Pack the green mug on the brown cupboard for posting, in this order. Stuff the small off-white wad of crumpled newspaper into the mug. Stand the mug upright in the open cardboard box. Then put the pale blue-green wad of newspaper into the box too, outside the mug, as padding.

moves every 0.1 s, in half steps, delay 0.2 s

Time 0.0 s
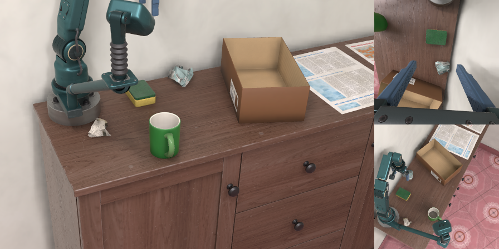C534 R475661620500600500458500591080

hold
R495510488499502502500
R487528471498508508500
R477548448496514513500
R470566431497518518500
R463578417496520520500
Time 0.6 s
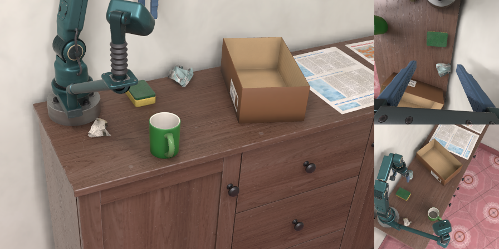C534 R474664617497600499461500592080

R459584409496522522500
R458586407493524523500
R457586404493524525500
R457588404493524525500
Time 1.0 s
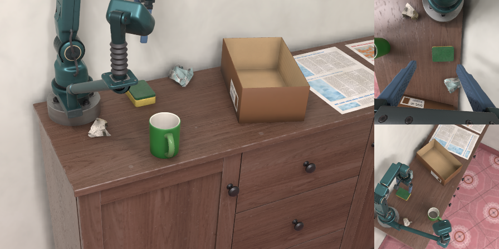C534 R467679601483599499474497596080

R457588404493524525500
R458586407493524523500
R459584409491522523500
R462578414492520521500
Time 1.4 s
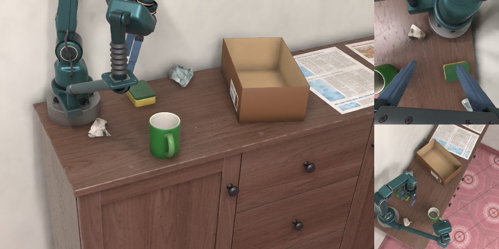C534 R461691588471596499486497599080

R466572422493518519500
R472562432495516517500
R475552443496514515500
R483538458497510512500
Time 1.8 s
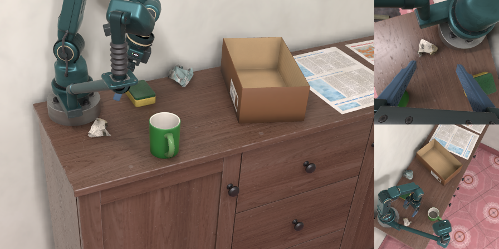C534 R454704574460592501498499600080

hold
hold
R499502496498500499500
hold
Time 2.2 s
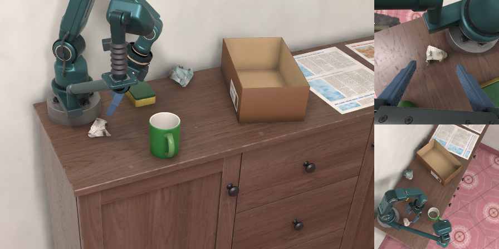C534 R452708570456590501502499600080

hold
R489524501498504499500
R476548504500508500500
R463572504
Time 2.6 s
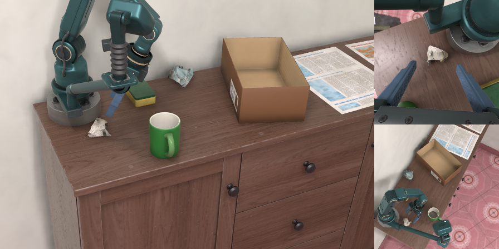C534 R452708570457590501502500600080

R460580503
R462576502
R468566503
R474550503
